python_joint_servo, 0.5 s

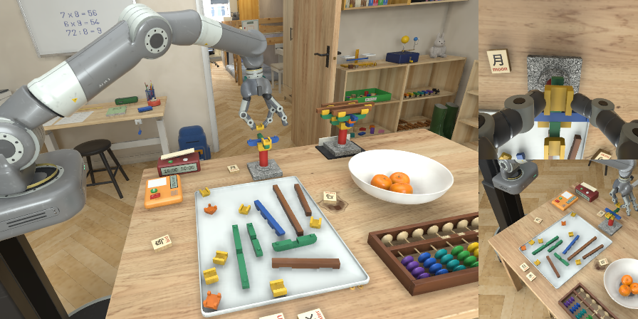R joints 0 56 28 55 -51 86 14, 774 151 187, 4 -2 -100, 96 -26 5, 24, tips 0 -25 175, 30 107 171, 0 22 178, -30 94 176. Torso joints 714. Base. Camera 276 -743 552, 37 81 -45, 89 -44 -7
arm.servo_j([0.001, 0.974, 0.484, 0.961, -0.886, 1.495, 0.247])
arm.gripper.move(0.024)
arm.move_thumb(0.000, -0.025, 0.175)
arm.move_index(0.030, 0.107, 0.171)
arm.move_middle(0.000, 0.022, 0.178)
arm.move_ring(-0.030, 0.094, 0.176)
torso.move(0.714)
base.move(0.000, 0.000, 0.000)

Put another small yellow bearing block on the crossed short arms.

arm.servo_j([0.002, 0.985, 0.477, 0.980, -0.874, 1.455, 0.267])
arm.gripper.move(0.009)
arm.move_thumb(0.000, -0.008, 0.169)
arm.move_index(0.030, 0.108, 0.171)
arm.move_middle(0.000, -0.003, 0.167)
